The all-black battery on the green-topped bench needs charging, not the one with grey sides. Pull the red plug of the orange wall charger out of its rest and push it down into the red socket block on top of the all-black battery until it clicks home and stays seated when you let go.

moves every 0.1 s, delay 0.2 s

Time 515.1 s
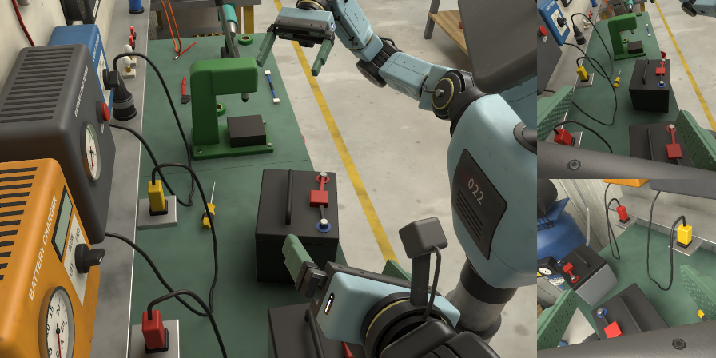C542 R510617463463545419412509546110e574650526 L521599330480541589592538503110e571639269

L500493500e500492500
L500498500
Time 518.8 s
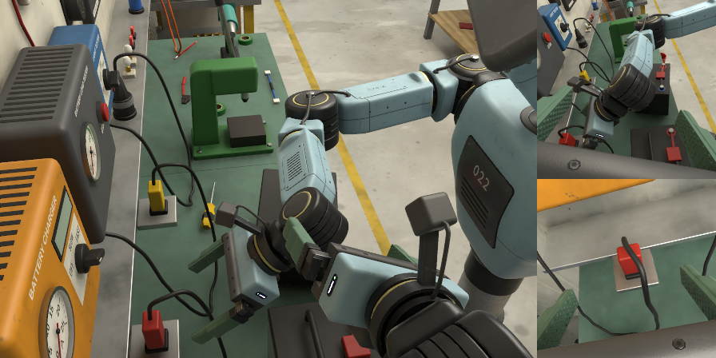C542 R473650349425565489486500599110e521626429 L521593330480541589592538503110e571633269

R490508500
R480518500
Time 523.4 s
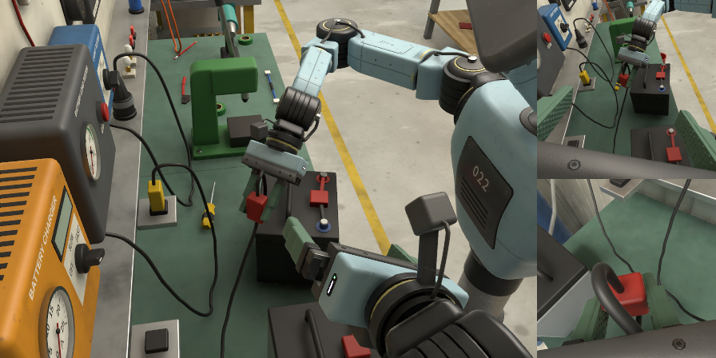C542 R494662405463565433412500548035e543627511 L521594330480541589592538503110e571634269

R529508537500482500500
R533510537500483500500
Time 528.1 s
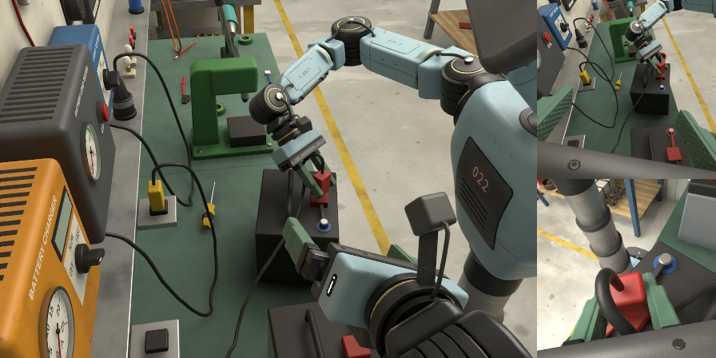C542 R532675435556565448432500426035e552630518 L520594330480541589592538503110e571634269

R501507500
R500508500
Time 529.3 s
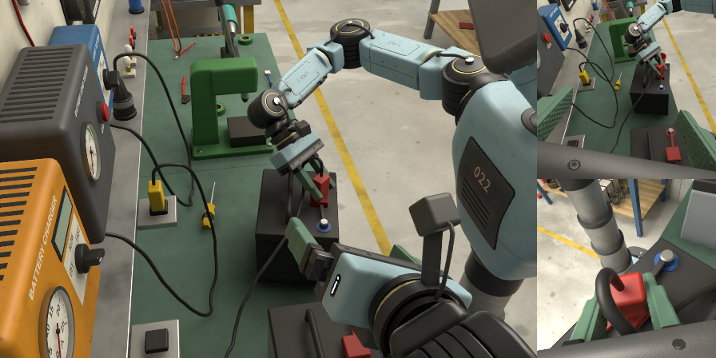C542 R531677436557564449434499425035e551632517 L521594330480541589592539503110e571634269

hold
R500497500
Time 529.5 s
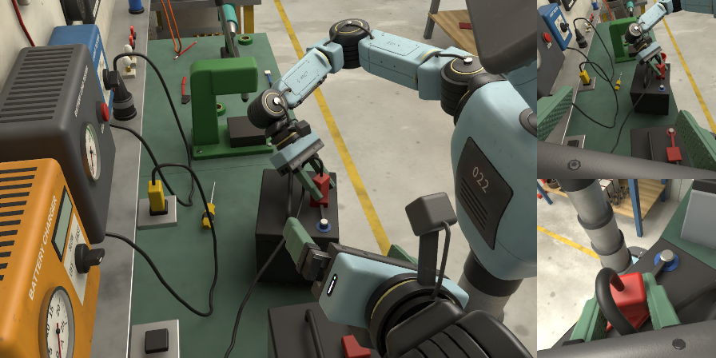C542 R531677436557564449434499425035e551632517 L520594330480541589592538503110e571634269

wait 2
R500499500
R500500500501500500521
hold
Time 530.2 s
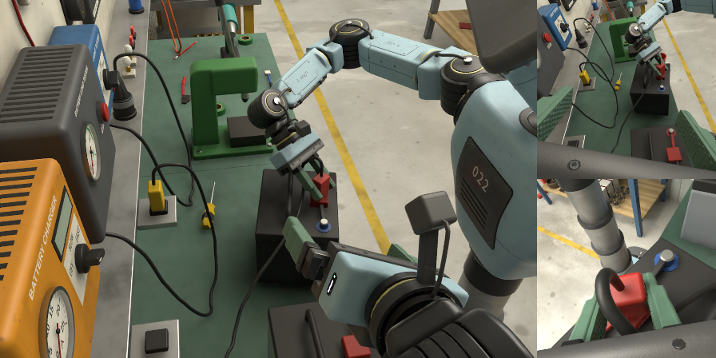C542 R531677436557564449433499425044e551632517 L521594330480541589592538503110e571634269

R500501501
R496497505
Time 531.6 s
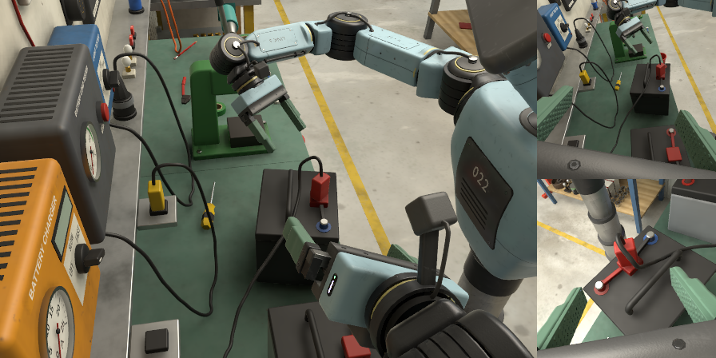C542 R511654454557564449434500425090e547625515 L521594330480541589592538503110e571634269

hold
hold
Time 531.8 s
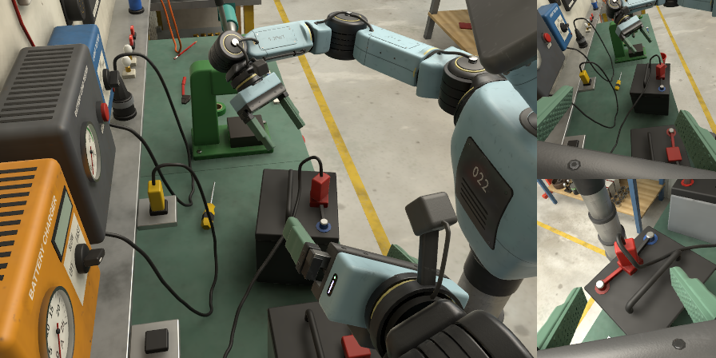C542 R511654454557564449434500425090e547625515 L521594330480541589592538503110e571634269

hold
hold
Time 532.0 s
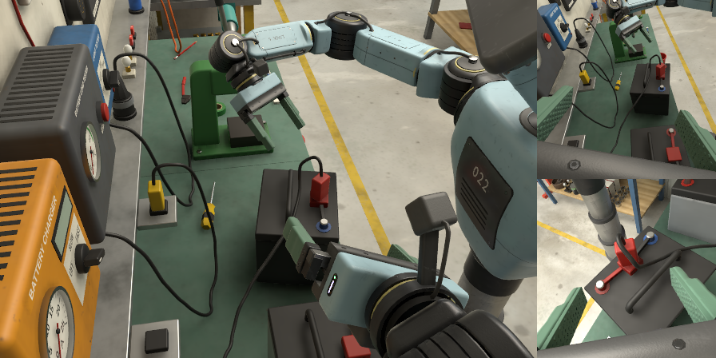C542 R511654454557564449434500425090e547625515 L521594330480541589592538503110e571634269

hold
hold
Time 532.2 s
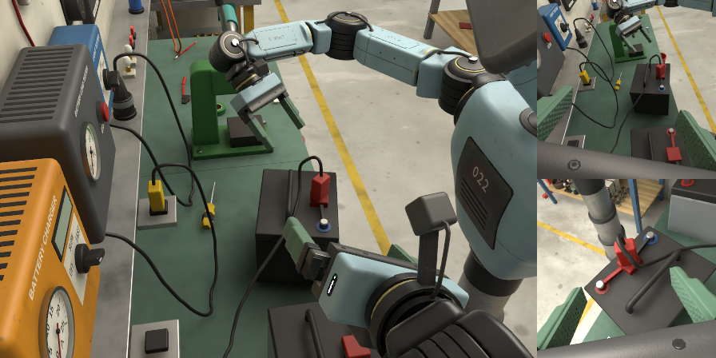C542 R511654454557564449434500425090e547625515 L521594330480541589592538503110e571634269

hold
hold
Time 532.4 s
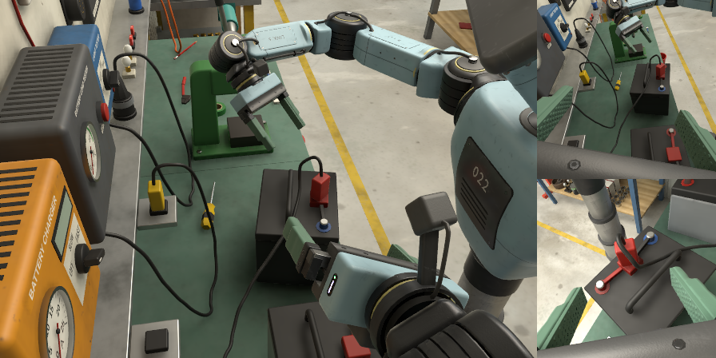C542 R511654454557564449434500425090e547625515 L521594330480541589592538503110e571634269

done
